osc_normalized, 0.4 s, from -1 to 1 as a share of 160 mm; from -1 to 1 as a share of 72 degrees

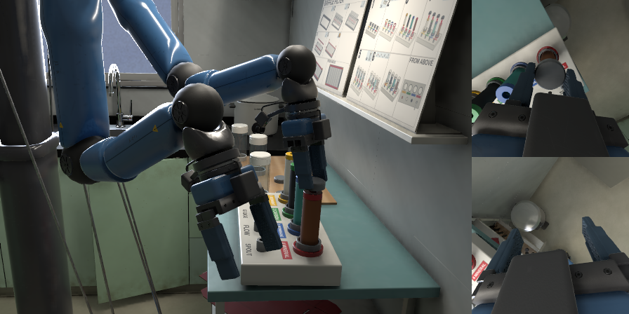R 376 -486 178, 34 -32 -88, -68 -73 0, 94. L 521 -247 208, 18 -17 -97, -68 -73 1, 46. Base. Camera 310 -1028 486, 7 96 -28, 100 -7 2

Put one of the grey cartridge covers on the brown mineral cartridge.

[0.000, 0.000, 0.000, 0.000, 0.000, 0.000, -1.00, 0.000, 0.003, -0.037, 0.000, 0.000, 0.000, 0.11, 0.000, 0.000, 0.000]
